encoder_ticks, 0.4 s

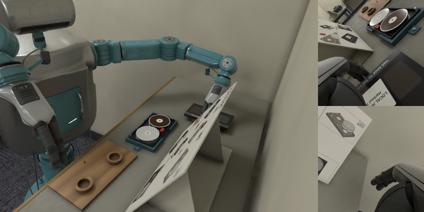R joints 124 41 -75 107 78 -97 64, 543 -164 1082, 0 0 -100, 100 0 0, 96, tips 15 -12 123, 21 106 124, 4 106 125. L joints 110 64 -100 56 132 -84 -88, 546 469 876, 0 1 -100, -25 97 1, 96, tips 15 19 119, 21 -111 121, 4 -112 122. Torso joints 180. Base. Camera 955 -267 1416, -59 61 -53, 70 71 5
3457,2511,1198,3268,2940,941,2777,96,15,-12,123,21,106,124,4,106,125,3295,2780,906,2683,3545,1093,1047,96,15,19,119,21,-111,121,4,-112,122,180,0,0,2048

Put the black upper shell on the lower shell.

3457,2511,1197,3268,2940,941,2777,96,15,-12,123,21,106,124,4,106,125,3296,2780,906,2683,3545,1093,1047,86,17,9,124,22,-99,124,4,-100,124,180,0,0,2048
